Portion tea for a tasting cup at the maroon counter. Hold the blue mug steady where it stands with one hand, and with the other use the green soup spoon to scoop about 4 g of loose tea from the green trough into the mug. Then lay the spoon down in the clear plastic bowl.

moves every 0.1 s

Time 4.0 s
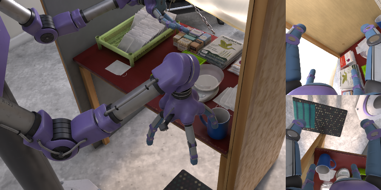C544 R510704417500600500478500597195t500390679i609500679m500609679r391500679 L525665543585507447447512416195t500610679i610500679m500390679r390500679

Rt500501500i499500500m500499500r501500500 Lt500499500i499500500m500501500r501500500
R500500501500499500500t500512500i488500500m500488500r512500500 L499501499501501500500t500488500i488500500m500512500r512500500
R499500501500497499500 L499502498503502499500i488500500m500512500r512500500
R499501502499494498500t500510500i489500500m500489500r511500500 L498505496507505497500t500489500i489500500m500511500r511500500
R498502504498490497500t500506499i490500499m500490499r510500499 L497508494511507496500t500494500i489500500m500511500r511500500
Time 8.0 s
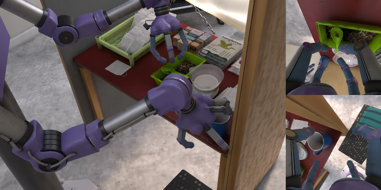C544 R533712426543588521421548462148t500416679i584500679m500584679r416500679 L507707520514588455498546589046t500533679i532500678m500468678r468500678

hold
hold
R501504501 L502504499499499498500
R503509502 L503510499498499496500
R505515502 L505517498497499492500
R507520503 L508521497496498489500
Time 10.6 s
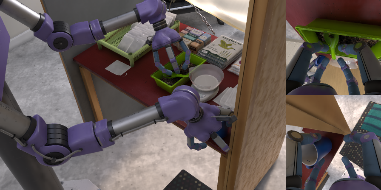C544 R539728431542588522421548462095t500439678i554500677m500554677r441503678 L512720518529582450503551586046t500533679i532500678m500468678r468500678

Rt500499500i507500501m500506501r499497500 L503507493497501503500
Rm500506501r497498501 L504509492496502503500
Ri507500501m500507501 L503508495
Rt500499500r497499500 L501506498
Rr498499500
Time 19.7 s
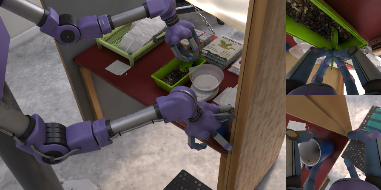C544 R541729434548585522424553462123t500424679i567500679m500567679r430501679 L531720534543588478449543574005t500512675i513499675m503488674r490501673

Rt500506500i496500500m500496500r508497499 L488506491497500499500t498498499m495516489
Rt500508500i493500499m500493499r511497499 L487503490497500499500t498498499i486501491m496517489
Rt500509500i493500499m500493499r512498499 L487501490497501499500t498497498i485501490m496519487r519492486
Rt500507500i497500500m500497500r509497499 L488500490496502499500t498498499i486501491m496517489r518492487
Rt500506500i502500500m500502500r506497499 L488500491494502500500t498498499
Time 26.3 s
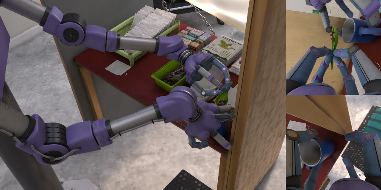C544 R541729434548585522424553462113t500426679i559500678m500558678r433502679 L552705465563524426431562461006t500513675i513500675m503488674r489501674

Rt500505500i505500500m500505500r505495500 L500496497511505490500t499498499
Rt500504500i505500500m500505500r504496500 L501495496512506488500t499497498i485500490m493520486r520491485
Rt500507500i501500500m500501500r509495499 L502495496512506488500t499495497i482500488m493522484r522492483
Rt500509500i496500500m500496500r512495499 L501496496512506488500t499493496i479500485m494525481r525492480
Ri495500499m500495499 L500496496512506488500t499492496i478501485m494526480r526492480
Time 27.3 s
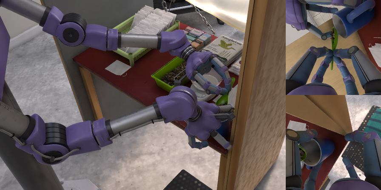C544 R541729434548585522424553463113t500426679i558500677m500558677r433502679 L552701461559530425463593507005t500513675i513499675m503488674r490500673

L498498495509506486500t499493496
L497499495509506486500t499493496
L497499494509506486500t499493496
L496499494509506485500t499493496
L495498495508506485500t498493496
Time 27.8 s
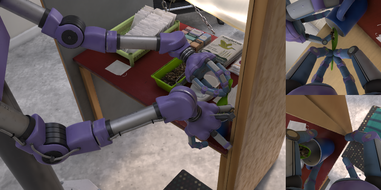C544 R541729434548585522424553463113t500426679i558500677m500558677r433502679 L551701458558528423490596527005t500513675i513499675m503488674r490500673

L494498496508506485500t498493496
Rr511493498 L494499496508505485500t498493496
L493499495507505484500t498493496
L492499495507505484500t498493496
L492499496506505484500t498493496m493524483
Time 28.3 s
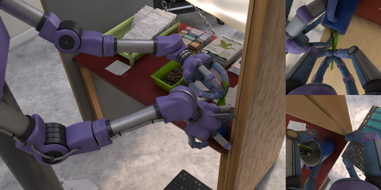C544 R541729434548585522424553463113t500425679i558500677m500558677r433502679 L547700455558523422520589541005t500513675i513499675m503488674r490500673

L492499497506505484500t498493496
L491500497506505484500t498494496
L490500497505505483500t498494496
L490501497505504483500t498494496
L490501498505504483500t498494496r523490482
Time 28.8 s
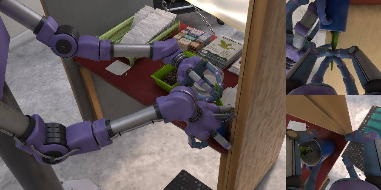C544 R541729434548585522424553462113t500425679i558500677m500558677r433502679 L542699453557515419548573548005t500513675i512499675m503488674r490501673

L490500498504504483500t498494496
L491501498503504485500t498493496i482503487m492524482
L493501499503503488500t498493496
L495500499502502492500t498493496
Lt498493497r523489483
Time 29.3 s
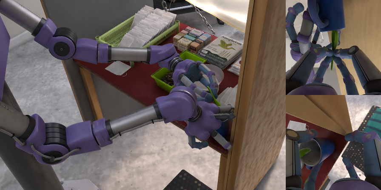C544 R541729434548585522424553462113t500425679i558500677m500558677r433502679 L538699452555508417567556549005t500513675i513499675m503488674r490500673

Lt498496498i485503491m492520486r519489486
L500500500500500500500t498498499i489502493m491516489r514491490
Lt499499499i486501491m492516489r515491489
Lt499499499m492519487r518492487
Lt499498499r519491486
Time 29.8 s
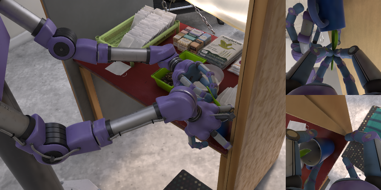C544 R541729434548585522424553462113t500425679i558500677m500558677r433502679 L538699452555507416568555549006t500513675i513500675m503488674r489501674

L501497501t499498500
L502493503t499498500
L504489509500498503500t499498499
L506485515500496507500
L506487519499494511500
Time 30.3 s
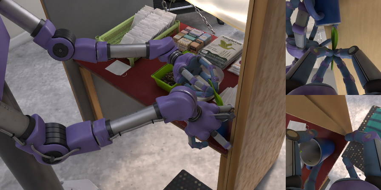C544 R541729434548585522424553462113t500425679i558500677m500558677r433502679 L540694457557511419562560551006t500513676i513500675m503488674r489501673

L506491522499492514500t499496497i483500489m492522484r521492484
L505494523499491516500t499498499i486500492m492519487r519491487
L505495522499491517500t499496498i483500489m492522484r521491484
L505497522499490517500t499494497i481500487m493524482r524492482
L506498522499490516500t499492496i478501485m493526480r526492480
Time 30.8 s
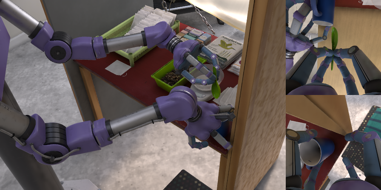C544 R541729434548585522424553463113t500425679i558500677m500558677r433502679 L542692469564527428532575557005t500513675i512499675m503488674r490501673

L505499522499490516500t499492495m493525481r525492481
L505500522498491516500t499492495m492524482r522491483
L505501522498491517500t498492495i482502487r521490484
L506502522499491517500t498492495
L506502521500490516500t498492496
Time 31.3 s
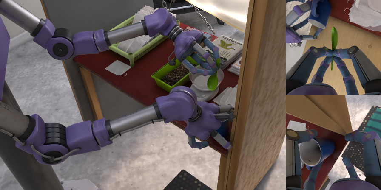C544 R541729434548585522424553462113t500425679i558500677m500558677r433502679 L545693481565544438499582557005t500512675i513499675m503488674r490501673

L505504522499490517500t498492496r522491484
L506505522499491517500t498495497i484502490m491521485r520490486
L506506522499491517500t498493495i481502487m491524482r522490483
L506506521499491516500t499493496i478501485m492524483r523491483
L505507522499491516500t498493496i482503488r523490483
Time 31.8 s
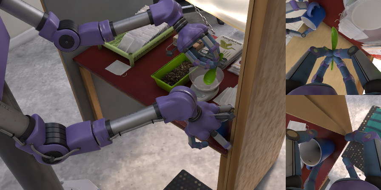C544 R541729434548585522424553462113t500425679i558500677m500558677r433502679 L547696493559561447465578551005t500513675i513499675m503488674r490501673

L506508523499490517500t498493496r522490484
L506508522500490517500t498493495m491524482r522490483
L506508520500491516500t498495497i484502490m491521485r520490486
L505507519499492514500t498493495i481502487m491524482r522490483
L504506515499494511500t498497499i487502492m491519487r518490488
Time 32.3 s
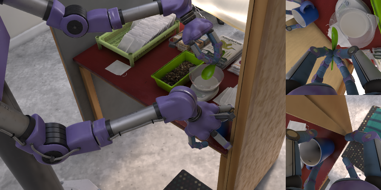C544 R541729434548585522424553462113t500425679i558500677m500558677r433502679 L549701504548575454437566541005t500513675i513499675m503488674r490501673

L502503510500497507500t498498499i490502494m491516489r514491490
L501501504501498503500t499499499i486501491m492517488r515491489
L500501501501499501500t499498499m492519486r519491486
L500501499t499498499
Lt499498499
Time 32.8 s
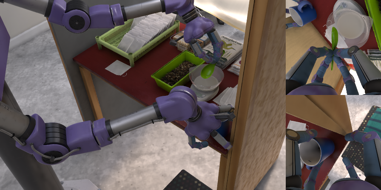C544 R541729434548585522424553462113t500425679i558500677m500558677r433502679 L550702506545577455433562540006t500513675i513500675m502488674r489501674

Lt499498499r518491487
L500501500t499498499
L500504500t499498499m492519487
L500509500
L500515500
L500520500
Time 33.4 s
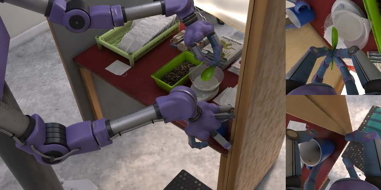C544 R541729434548585522424553462113t500425679i558500677m500558677r433502679 L550707506545577455433562540006t500513675i513500675m502488674r489501674

L500522500
L501519501
L500514501
L500508500
hold
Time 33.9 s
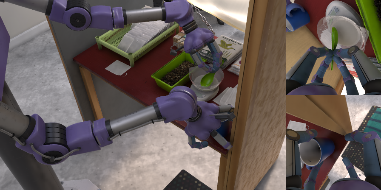C544 R541729434548585522424553462113t500425679i558500677m500558677r433502679 L550714506545577455433562540006t500513675i513500675m502488674r489501674

L500501500
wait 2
R500500500500500500500 Lt499498499
Lt499498499
Lt499498499
Lt499498499
Lt499498499
Rt500505500r506496500 Lt499499499i492500495m496511493r511496493
R500501499t500501500r501500500 Lt500499500i499500500m500501500r501500500
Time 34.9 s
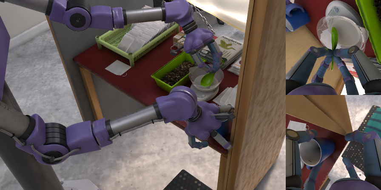C544 R541729434548585523424553463113t500426679i558500677m500558677r433503679 L550714506545577455433562540006t500513675i513500675m503488674r489501674

R499502499t500498500i502500500m500502500r498500500 Lt500502500i502500500m500498500r498500500
Rt500496500i504500500m500504500r496499500 Lt500504500i504500500m500496500r496499500
R499501500499499500500t500491500i515500501m500515501r490499500 Lt500510501i510500501m499489501r489499501
Rt500489500i520500501m500520501r486498500 Lt500513502i513500502m498484502r483499503
Rt500489500i517500501m500517501r490498500 Lt500511502i512500503m498486503r485499504
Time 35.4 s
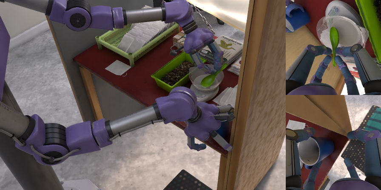C544 R541729434548585522424553462135t500416679i570500678m500570678r424502679 L550714506545577455433562540025t500523677i521500676m502478676r479501675

R501500500i510500500m500510500 Lt500507502i508500502m498492503
Rt500503500r499499500 Li505500501m499497502
Rt500509500i502500500m500502500 Lt500502501i503500501m499499501r498500501
Lr499500501
R499499498
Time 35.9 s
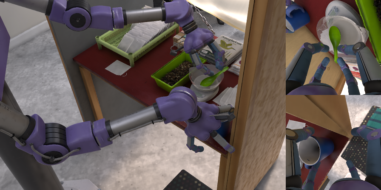C544 R541729434548585522424553462143t500417679i580500679m500580679r419500679 L550714506545577455433562540041t500530679i530500678m500470678r470500678

R498499497
R498498496t500502500
R498497496
R498495496
R497493496 L500499500
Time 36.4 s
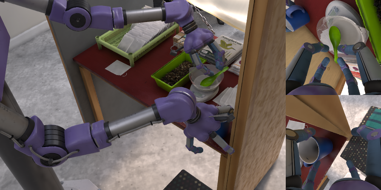C544 R540728432548585522424553462141t500420679i580500679m500580679r419500679 L550714506545577455433562540041t500530679i530500679m500470678r469500679

R495490497 L500497501
R493487498 L499493501
R490483498t500499500 L498488502
R489479498 L497482503t500511500i511500500m500489500r489500500
R487476497 L497477504t500514500i514500500m500485500r486500500
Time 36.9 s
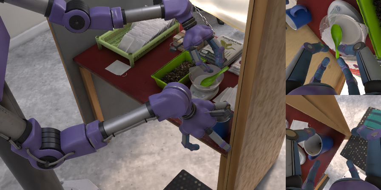C544 R536720430548585522424553462141t500419679i580500679m500580679r419500679 L549709507545577455433563540045t500532679i532500679m500468678r468500679

R486475497 L496471505
R485476497 L495462505
R487478498 L494457506
R490483497 L494461506
R494488497 L496469505
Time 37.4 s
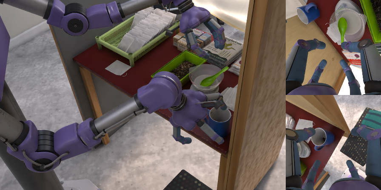C544 R529708429548585522425553462142t500419679i580500679m500580679r419500679 L546690510546577456433563540070t500544679i544500679m500455679r455500679

R496493498 L498479503
R498496499 L498488502
hold
L500499500
hold
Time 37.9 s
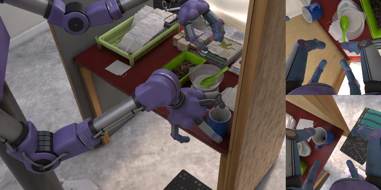C544 R528706428548585522424553462142t500419679i580500679m500580679r419500679 L545684511545577455433562540070t500544679i544500679m500455679r455500679

hold
hold
hold
hold
hold
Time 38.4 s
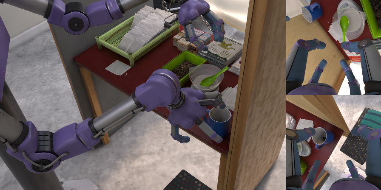C544 R528706428548585522424553462142t500419679i580500679m500580679r419500679 L545684511545577455433562540070t500544679i544500679m500455679r455500679

hold
hold
hold
hold
hold
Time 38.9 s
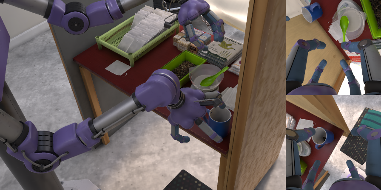C544 R528706428548585522424553462142t500419679i580500679m500580679r419500679 L545684511545577455433562540070t500544679i544500679m500455679r455500679

done
